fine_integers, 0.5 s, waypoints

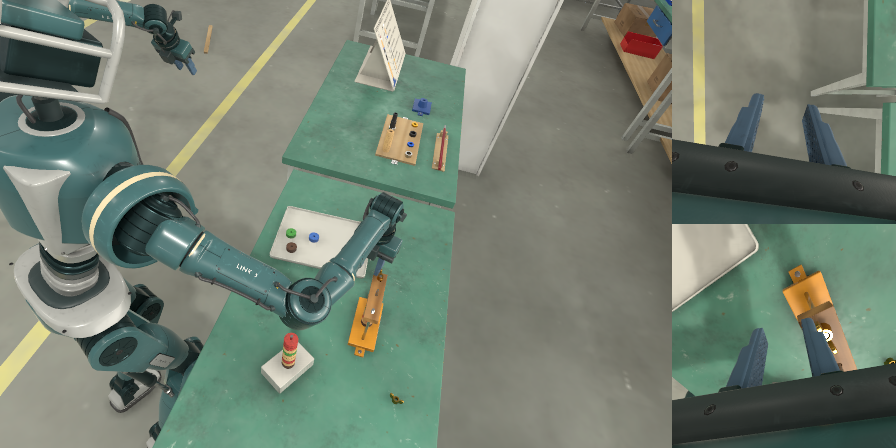R 485 -448 159, 0 0 -100, 23 -97 0, 36. L 557 397 308, 47 14 -87, 29 -96 0, 41. Base. Camera -183 -763 1045, 58 38 -72, 66 -74 14
48479,-44787,15946,31186,3704,-10,3585,55727,39659,30792,-29371,-4270,-7661,4069,0,0,0

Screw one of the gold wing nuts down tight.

48252,-48100,15949,30496,7469,48,3596,55757,39654,30777,-29389,-4265,-7659,4069,9,7,3
